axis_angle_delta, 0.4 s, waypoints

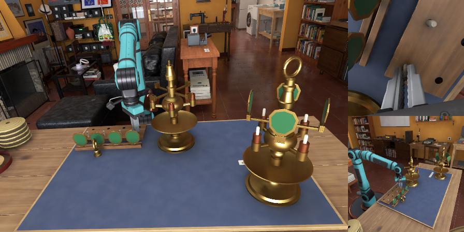R 547 209 905, 0 -1 -100, -59 -80 0, 7. Base. Camera 1294 641 1405, -83 -29 -47, -28 96 -8

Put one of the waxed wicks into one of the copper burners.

position: -7.3 1.1 12.9; rotation: 0.03 0.04 -1.00 9.7; gripper: 0.7
base: 0.0 0.0 0.0
